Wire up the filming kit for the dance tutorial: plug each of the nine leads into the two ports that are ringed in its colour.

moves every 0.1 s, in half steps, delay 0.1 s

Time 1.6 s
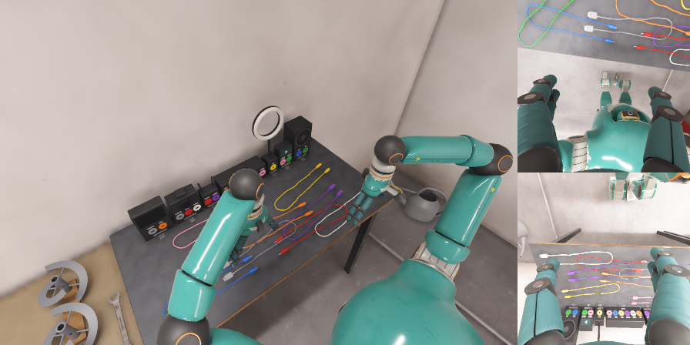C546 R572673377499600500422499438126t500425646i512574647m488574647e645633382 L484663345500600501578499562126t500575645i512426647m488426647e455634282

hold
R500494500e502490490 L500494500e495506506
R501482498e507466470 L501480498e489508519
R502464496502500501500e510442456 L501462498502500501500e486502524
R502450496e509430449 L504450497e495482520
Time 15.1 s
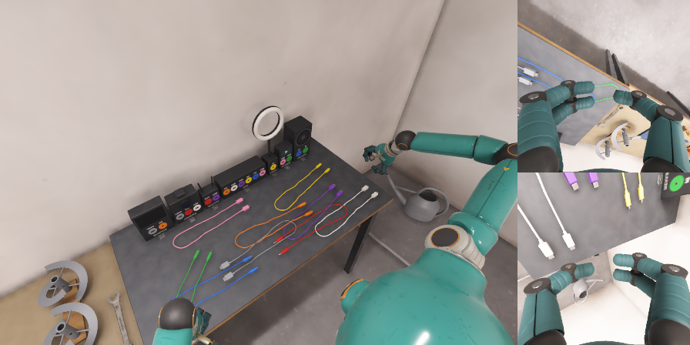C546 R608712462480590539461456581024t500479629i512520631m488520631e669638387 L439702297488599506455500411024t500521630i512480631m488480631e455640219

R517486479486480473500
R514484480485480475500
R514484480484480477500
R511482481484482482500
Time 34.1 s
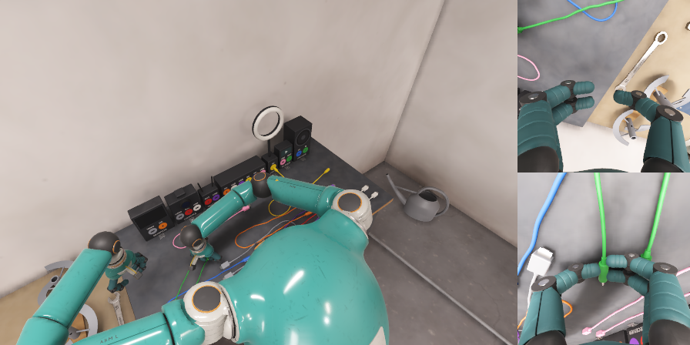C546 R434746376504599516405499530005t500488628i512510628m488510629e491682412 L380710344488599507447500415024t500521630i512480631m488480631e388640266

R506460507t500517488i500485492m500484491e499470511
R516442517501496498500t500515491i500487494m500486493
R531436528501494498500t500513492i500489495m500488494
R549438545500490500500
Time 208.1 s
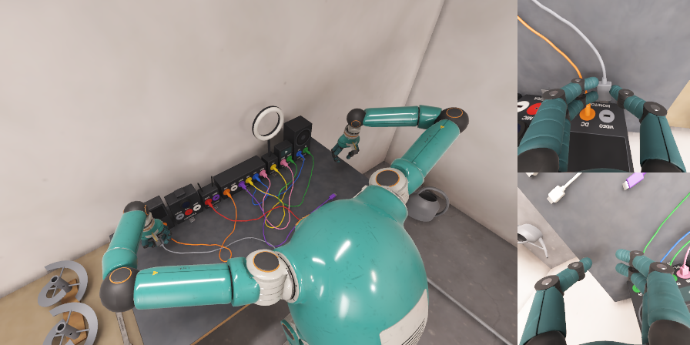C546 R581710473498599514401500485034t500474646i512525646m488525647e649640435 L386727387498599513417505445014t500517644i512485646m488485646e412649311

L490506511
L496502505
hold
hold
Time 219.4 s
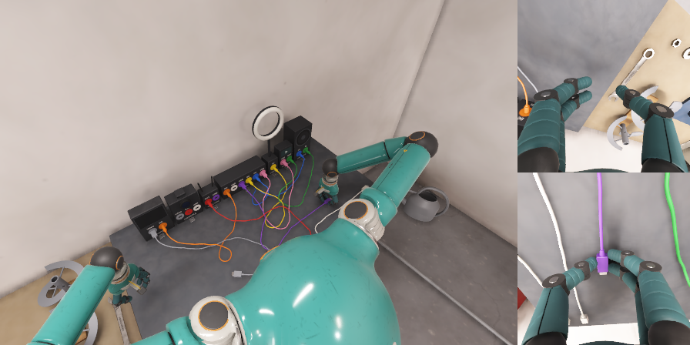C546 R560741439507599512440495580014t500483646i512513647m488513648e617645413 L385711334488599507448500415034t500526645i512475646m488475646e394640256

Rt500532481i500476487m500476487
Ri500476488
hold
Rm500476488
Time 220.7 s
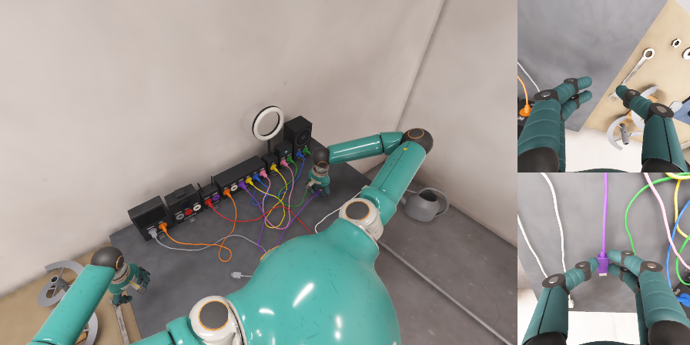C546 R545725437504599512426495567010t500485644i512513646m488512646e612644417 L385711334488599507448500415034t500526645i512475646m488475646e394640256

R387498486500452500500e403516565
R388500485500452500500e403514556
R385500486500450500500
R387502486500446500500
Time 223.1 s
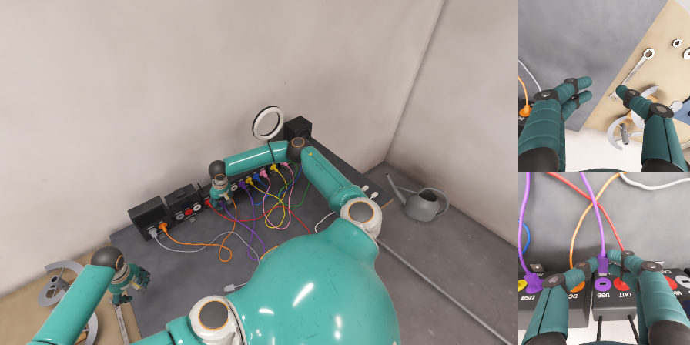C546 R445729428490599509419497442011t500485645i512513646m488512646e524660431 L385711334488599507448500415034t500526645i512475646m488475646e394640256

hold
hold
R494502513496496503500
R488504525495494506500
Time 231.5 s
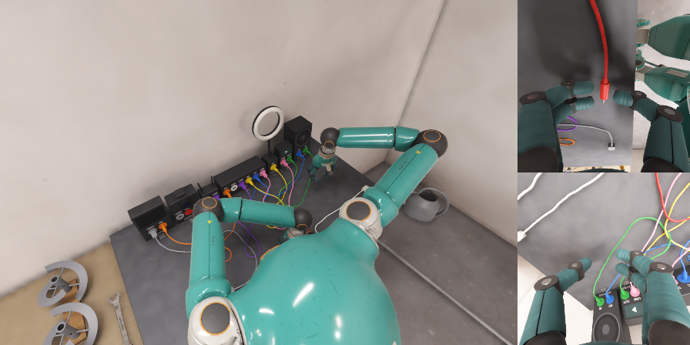C546 R551710446497599514401500484034t500474646i512525647m488525646e619640408 L512743374483598494535501406024t500521629i512480631m488480630e449666373

L500518500t500495500i500505500
L500510500t500497500i500505500m500505500
Lt500497500i500504501m500505500
L501504498m500505500
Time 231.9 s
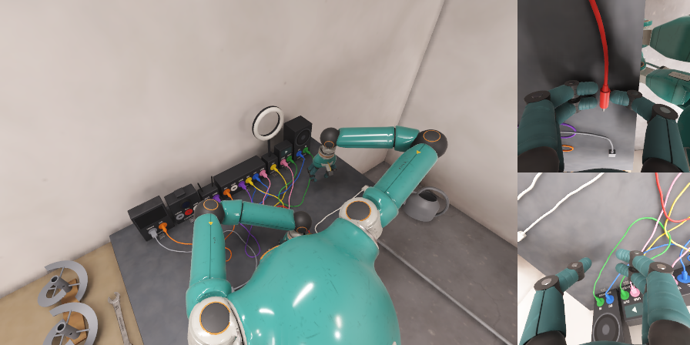C546 R551710446497599514401500484034t500474646i512525647m488525646e619640408 L512747374483598495535501406013t500516629i512485629m488485630e450668373

Lt500497500i500503501m500505500
Lt500502500i500503502m500500499
Li500503502m500499500
Lt500500499i500499501m500501499
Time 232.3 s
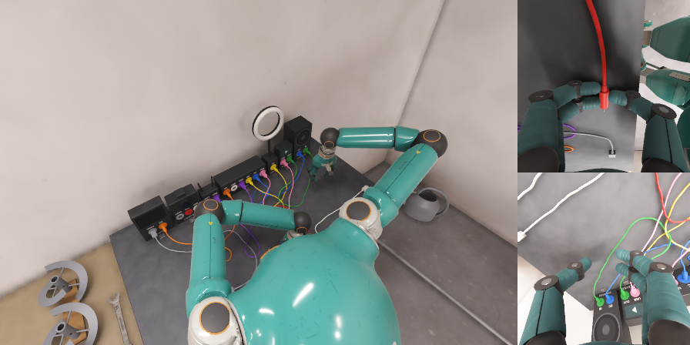C546 R551710446498599514401500484034t500474646i512525647m488525646e619640408 L512747374484599495535501406008t500514630i512488629m488489631e450668373

Lt500491495i500503498m500507497
Lt500484491i500509495m500513493
Lt500481488i500514493m500516491
Lt500483489
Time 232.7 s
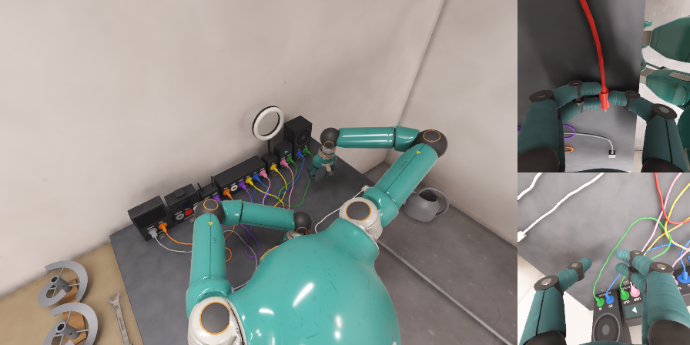C546 R551710446498599514401500484034t500474646i512525647m488525646e619640408 L512747374484599495535501406006t500513628i512489628m488490630e450669373

Lt500483488m500516491
Lt500483488
L499500497
L498482499
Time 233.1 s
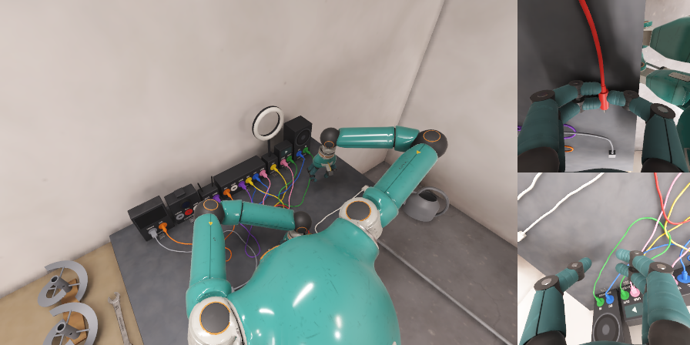C546 R551710446497599514401500484034t500474646i512525647m488525646e619640408 L512747374484599495535501406005t500512628i512489629m488490630e450668373

L493462501
R500500500 L479444508500508500500t500485490i500512493m500515492
L460436514498518499500t500487492i500510495m500513494
L436438523497526501500
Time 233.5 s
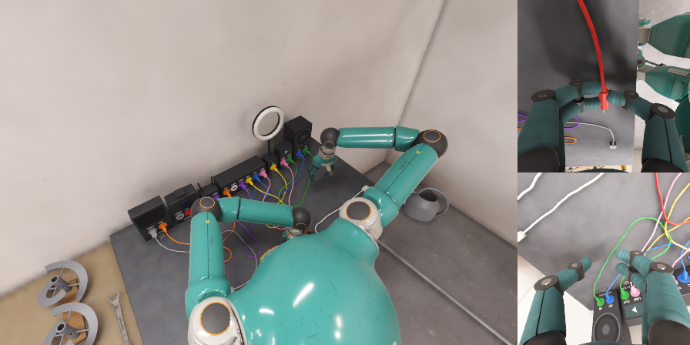C546 R551710446497599514401500484034t500474646i512525647m488525646e619640408 L510739375484599495532501405005t500512629i512490630m488490630e447664372

L418446528499534502500
L405468532500542500500
L397486535498546499500
L394498536498548499500e413486454
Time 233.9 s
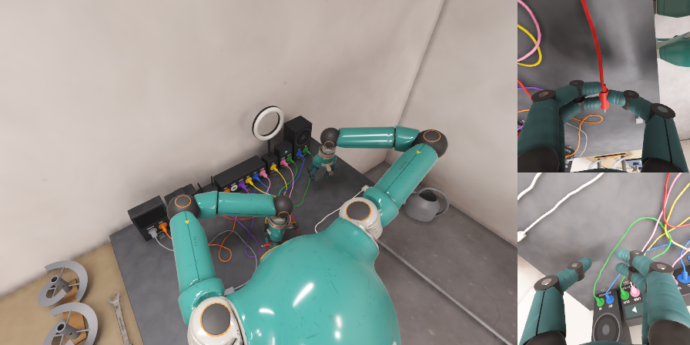C546 R551710446497599514401500484034t500474646i512525647m488525646e619640408 L493728381483598499508501400005t500512629i512490630m488490631e431656367

L397502535500550500500
L394500536499554502500
L393500538499556502500
L394500536500554500500
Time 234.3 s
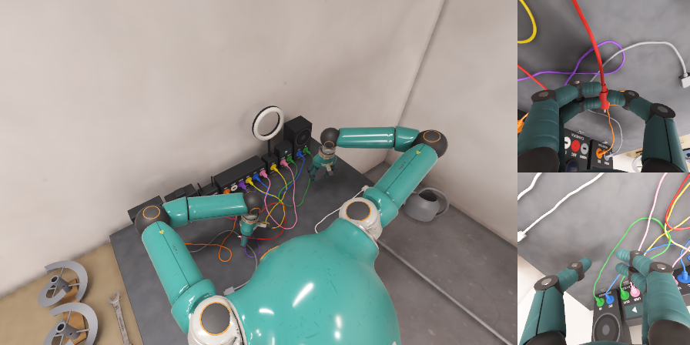C546 R551710446497599514401500484034t500474646i512525647m488525646e620640408 L469728389483598505471500404005t500512629i512490630m488490631e412654356

L397502535500552500500t500486491i500511494m500513493
L398500538500552500500e449494440
L398502538498548499500e458494445
L395504539500544500500t500485490i500512493m500514492e464500450
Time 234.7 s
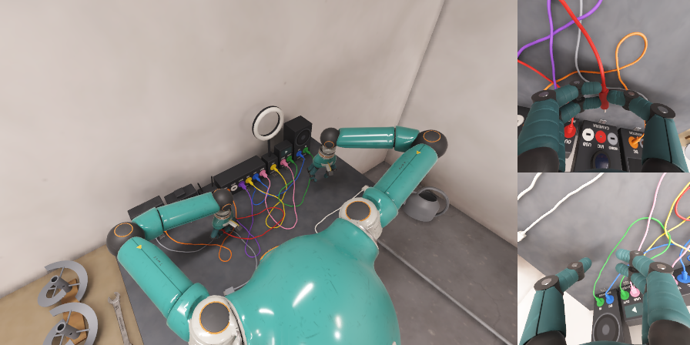C546 R551710446497599514401500484034t500474646i512525647m488525646e620640408 L446728397486598512436500423005t500512629i512490630m488490631e399653343

L398512538500540500500t500486491i500511494m500513493e471508458
L413520534500530500500
L433518535502522501500
L458518529500512500500t500484490i500512493m500515492
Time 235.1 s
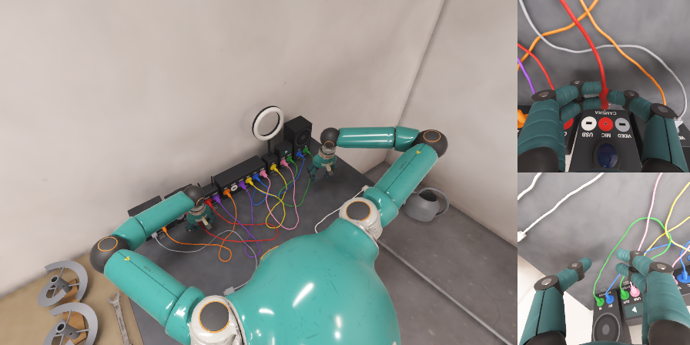C546 R551710446497599514401500484034t500474646i512525647m488525646e620640408 L424730405490598515417500444005t500512629i512490630m488490631e393655334

L476512522t500486491i500511494m500513493
L490508513
L497504507502500501500
L499500502
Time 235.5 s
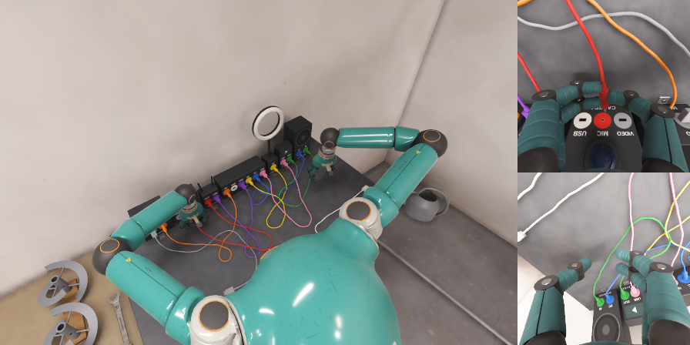C546 R551710446498599514401500484034t500474646i512525647m488525646e619640408 L417733410491598515414500449005t500512629i512490631m488490631e393658334

hold
hold
hold
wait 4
L494502513500504500500
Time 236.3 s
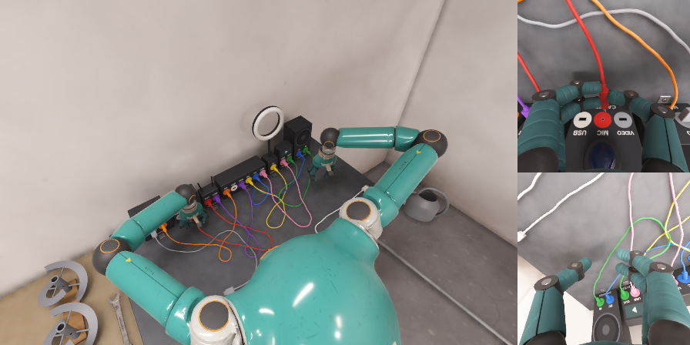C546 R551710446497599514401500484034t500474646i512525647m488525646e619640408 L417733410490598516414500449005t500512629i512490631m488490631e393658334

L487502527498506499500
L485504531498506499500
L487506527500504500500
L489510519
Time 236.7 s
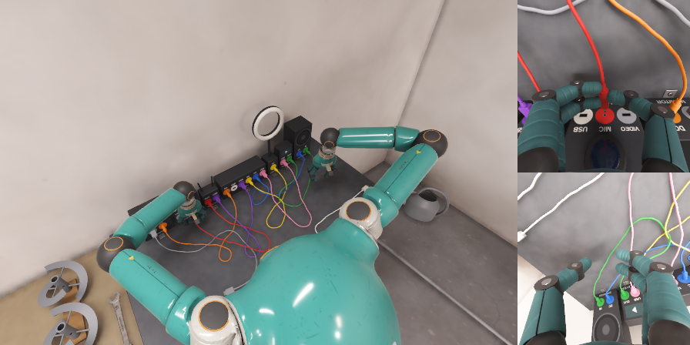C546 R551710446498599514401500484034t500474646i512525647m488525646e619640408 L415734414491598515412500452005t500512629i512490631m488490631e395659337

L492514512
L493512510
L493504510
L493500510
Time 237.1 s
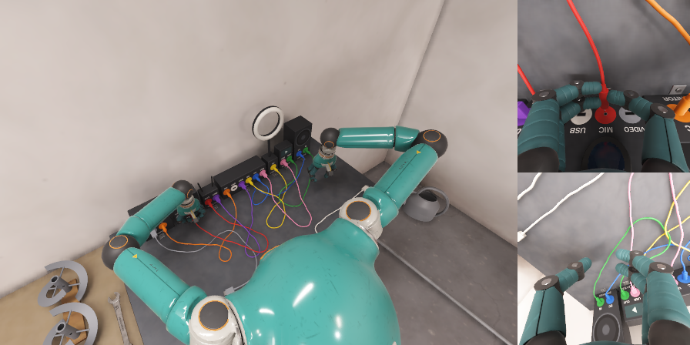C546 R551710446497599514401500484034t500474646i512525647m488525646e619640408 L413736418491598515412500452005t500512629i512490631m488490631e396661339

L495502511
L495502511
L493500510
L492496512502500501500t500484489i500513492m500515491
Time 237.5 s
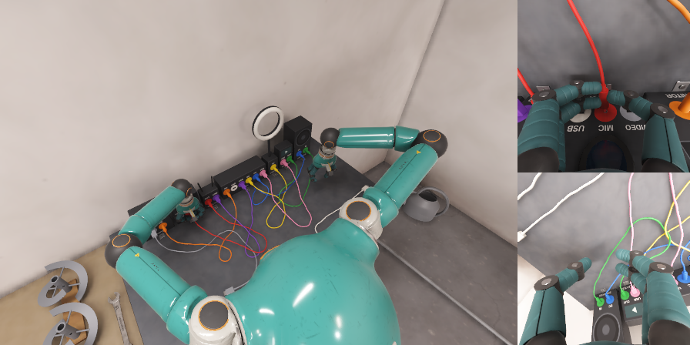C546 R551710446497599514401500484034t500474646i512525647m488525646e619640408 L412737420491598515412500452005t500512630i512490631m488490631e397662340

L492496512t500482487i500514491m500517490
Lt500480486i500516490m500518489e503492504
hold
hold
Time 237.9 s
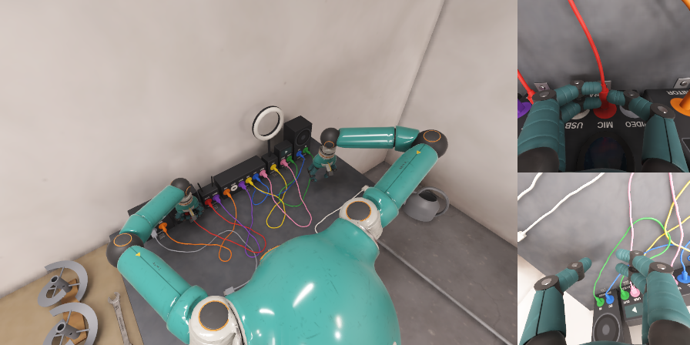C546 R551710446497599514401500484034t500474646i512525647m488525646e619640408 L411737421491598516412500452004t500512630i512490630m488490631e397662341

hold
L495496511t500479483i500517489m500520487
L491496514t500478483
L490496517i500518488
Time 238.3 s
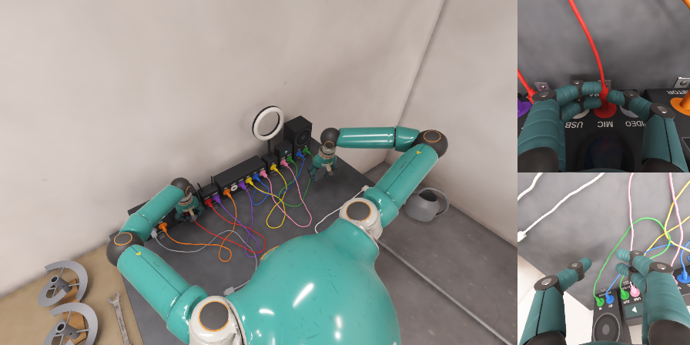C546 R551710446497599514401500484034t500474646i512525647m488525646e619640408 L411736421491598515412500452004t500512630i512490630m488490631e397661341

L488496521
hold
hold
L496498509
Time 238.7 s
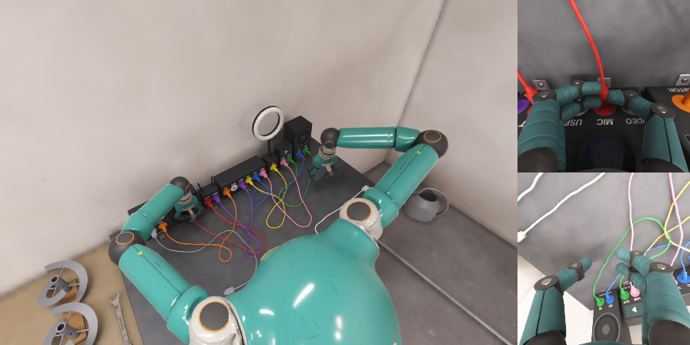C546 R551710446497599514401500484034t500474646i512525647m488525646e619640408 L410736422491598515412499452004t500512630i512490630m488490631e398662342

L497498505
hold
L497498505
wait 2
L501498503t500480485i500516490m500518488
L502498501t500490492i500507495m500508494
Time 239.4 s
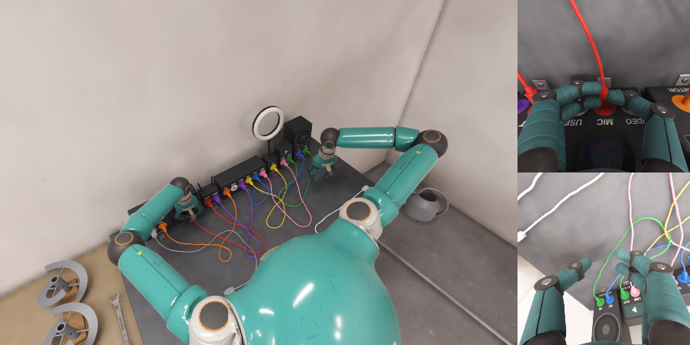C546 R551710446497599514401500484034t500474646i512525647m488525646e619640408 L410736422491598516412500452004t500512630i512490630m488490631e398662342

Lt500503498i500496499m500496498
Lt500507500i500492500m500492499
Lt500508501i500491501m500491500
Lt500507501i500493501
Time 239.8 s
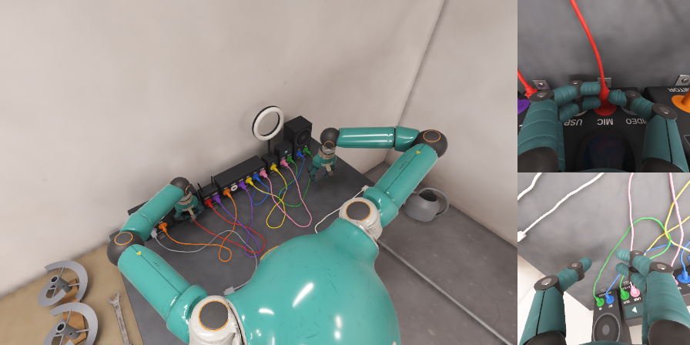C546 R551710446497599514401500484034t500474646i512525647m488525646e619640408 L410736422491598516412500452010t500515629i512487630m488488630e398662342

Lt500503500i500497500m500497500
L503496495t500500499
L516478470t500499500i500501500
L530458450
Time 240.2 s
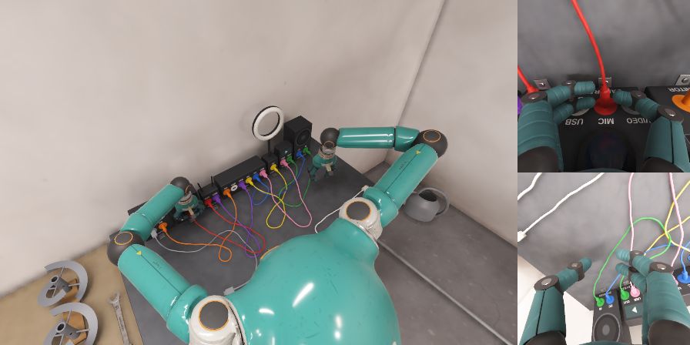C546 R551710446498599514401500484034t500474646i512525647m488525646e619640408 L410736422491598516412500452022t500520629i512481630m488481630e398661342

L522444462496500498500
L509440486493500497500
L503452499493500497500e505470503
L503468499
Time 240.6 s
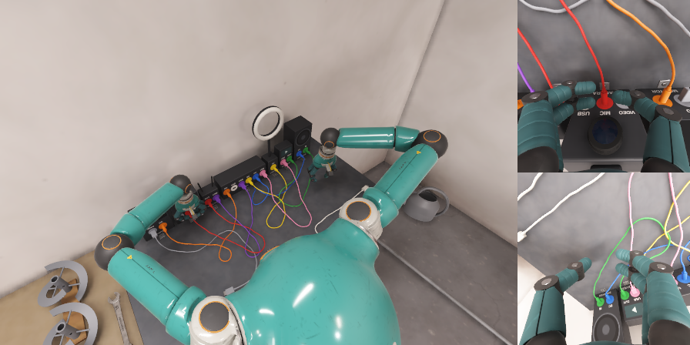C546 R551710446497599514401500484034t500474646i512525647m488525646e619640408 L415725415492599514412500452020t500520630i512482631m488482630e395655337

L501484498498500499500
L501494498
hold
hold
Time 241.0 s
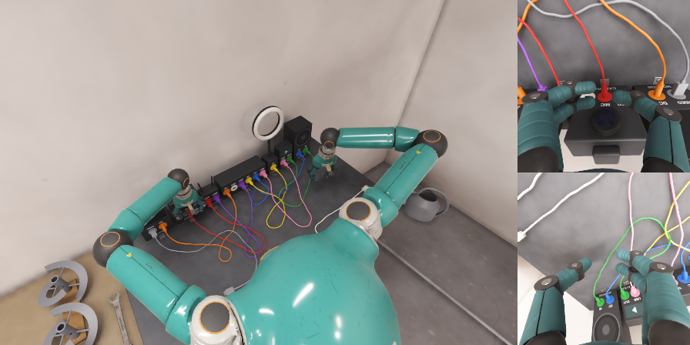C546 R551710446497599514401500484034t500474646i512525647m488525646e619640408 L415720414493599512412500452020t500520630i512482631m488482630e395652337

hold
Lt500506506i500494506m500494506
Lt500521515i500477516m500477516
Lt500542517i500457517m500457517
Lt500547510i500452510m500452510
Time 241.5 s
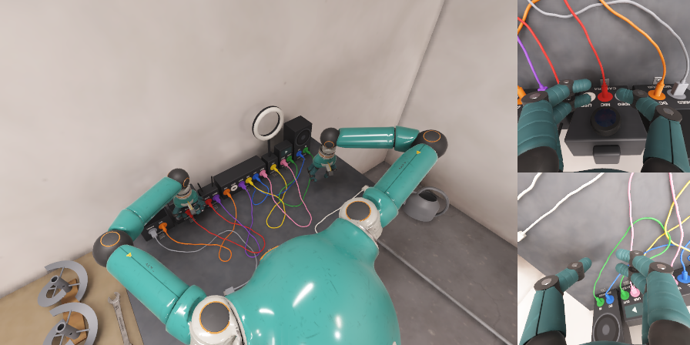C546 R551710446497599514401500484034t500474646i512525647m488525646e619640408 L415720414493599512412500452045t500531640i512469642m488469642e395652337

Li500465501
Lt500519498m500482498
hold
Lt500503499m500498499
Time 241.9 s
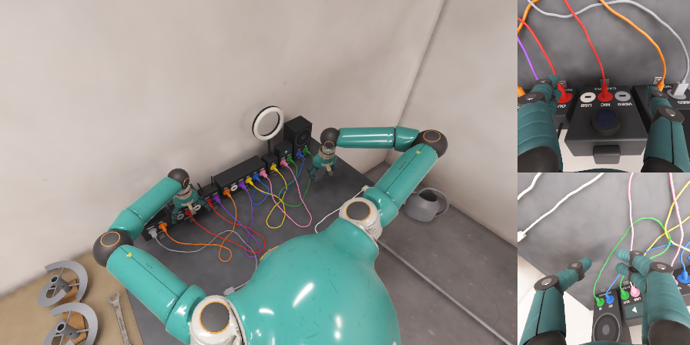C546 R551710446497599514401500484034t500474646i512525647m488525646e619640408 L415720414493599512412500452126t500573646i512428647m488427647e395652337

L503500499500502500500t500496500i500503500m500504500
L522500495498506499500t500488500i500512500m500512500
L546500491499514497500
L580500485501526498500t500490499i500510499m500510499
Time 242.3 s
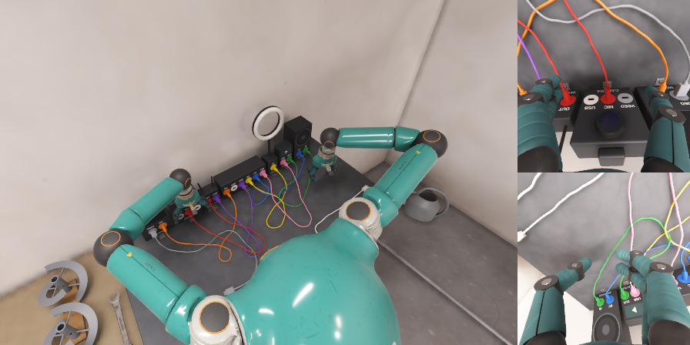C546 R551710446498599514401500484034t500474646i512525647m488525646e619640408 L419721414494599512411500455115t500567646i512435647m488434647e395652337

L605500479501538498500t500493499i500510499m500510499
L617500478501548498500t500494500i500511500m500511500
L619500479499554497500t500495500i500512500m500512500e525496532
L617500478499558497500t500494500i500512500m500512500e529496536
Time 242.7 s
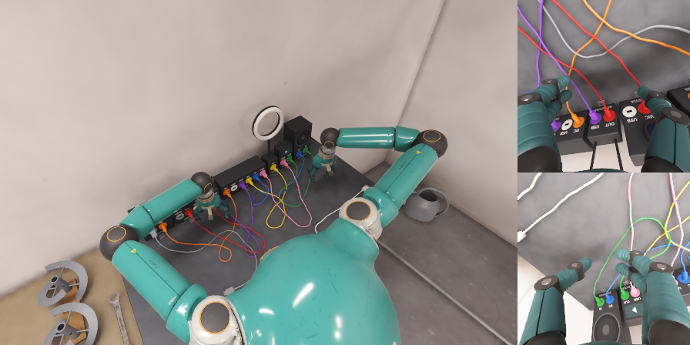C546 R551710446497599514401500484034t500474646i512525647m488525646e619640408 L442721410499599514401501485094t500558646i512447647m488446647e398652341

L619500477498562495500t500493500i500512500m500512500e534502540
L619500477498566495500t500492500i500512500m500512500e539506543
L619498479499564497500t500491500i500512500m500512500
L619500479499562497500t500491500i500512500m500512500
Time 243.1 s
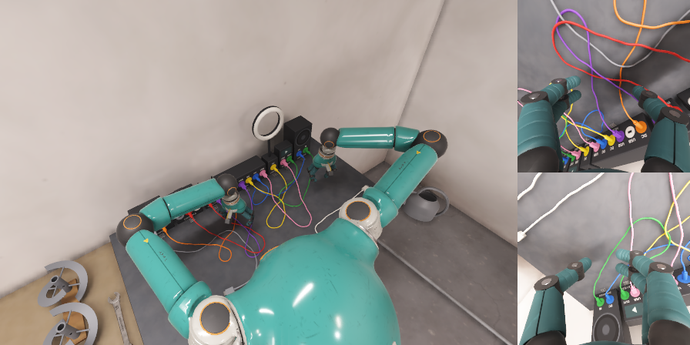C546 R551710446497599514401500484034t500474646i512525647m488525646e619640408 L468720405507599512405503532072t500550646i512461647m488460647e405652350

L619502479497560496500t500491500i500512500m500512500
L618500480497554496500t500491500i500512500m500512500
L616500480498548499500t500489500i500505500m500507500e579502548
L602500482498538499500t500488500i500505500m500505500e576498540
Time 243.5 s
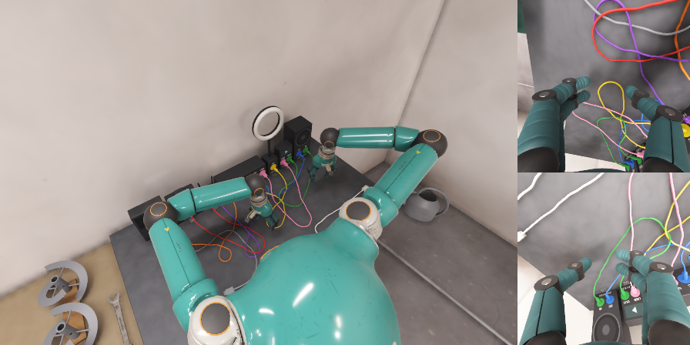C546 R551710446498599514401500484034t500474646i512525647m488525646e619640408 L495721400512599506427505569048t500539646i512475647m488474647e419654361

L585500485498526499500t500488500i500504500m500504500
L561500489499514497500t500494500i500501500m500501500
L538498494501506498500t500490497i500509498m500510498
L519500498t500496500i500501500m500501500
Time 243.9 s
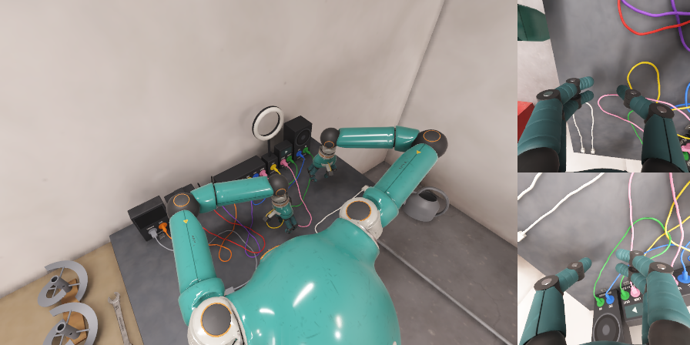C546 R551710446498599514401500484034t500474646i512525647m488525646e619640408 L511721397513599503440506580032t500527646i512478647m488478647e434654368

L507500499t500490497i500507498m500507498
Lt500481493i500513495m500513495
Lt500500501i500498501m500497501
Li500494502m500494502
